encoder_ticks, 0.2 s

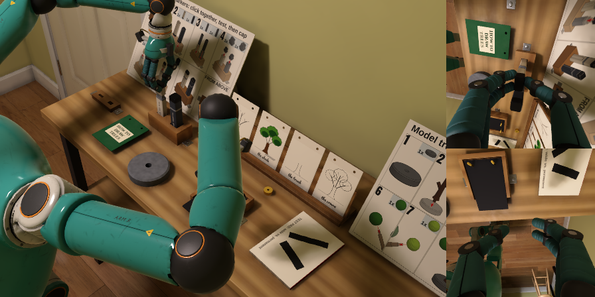R joints 149 107 -104 126 -69 93 -42, 388 -335 159, 0 -1 -100, -1 -100 1, 37, tips 0 -28 145, 12 27 146, -12 27 146. L joints 138 49 -97 74 -61 89 57, 569 87 149, -10 -1 -99, 99 10 -10, 10, tips 0 12 144, 12 -14 146, -12 -15 146. Torso joints 347. Base. Camera -109 -860 980, 51 53 -68, 72 -69 1
3749,3267,868,3483,1260,3109,1570,37,0,-28,145,12,27,146,-12,27,146,3618,2602,948,2895,1357,3063,2697,10,0,12,144,12,-14,146,-12,-15,146,347,0,0,2048

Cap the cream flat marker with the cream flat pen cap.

3749,3267,868,3484,1260,3109,1570,37,0,-27,145,12,26,146,-12,27,146,3613,2603,947,2898,1353,3057,2697,0,0,-14,129,12,10,134,-12,8,135,347,0,0,2048
